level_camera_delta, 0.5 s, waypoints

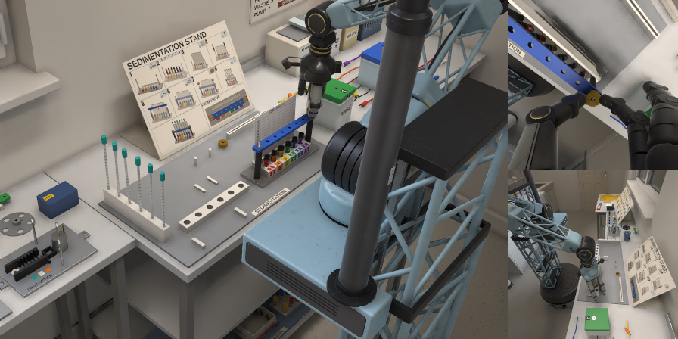R 230 1019 1656, -1 100 0, 3 0 100, 21, tips 0 -24 175, 30 94 176, 0 21 178, -30 94 176. Camera 1952, 4 60 80, 100 -6 0

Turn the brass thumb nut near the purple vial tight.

R500500501500507500485t500520492i500500500m500472487r500500500
